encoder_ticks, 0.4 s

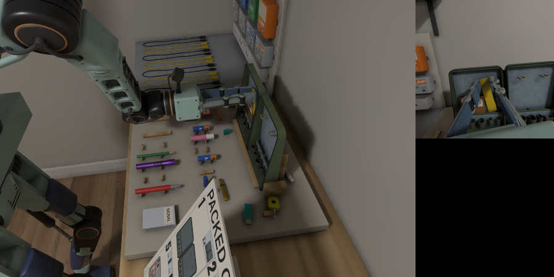R joints 25 63 36 122 -5 -86 138, 677 53 174, 100 -1 0, -1 -98 18, 25. Torso joints 409. Base. Camera 502 -567 618, 8 73 -68, 99 -15 -4
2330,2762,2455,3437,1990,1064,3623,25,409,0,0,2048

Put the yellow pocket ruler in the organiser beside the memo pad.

2347,2783,2457,3433,1966,1058,3658,20,409,0,0,2048
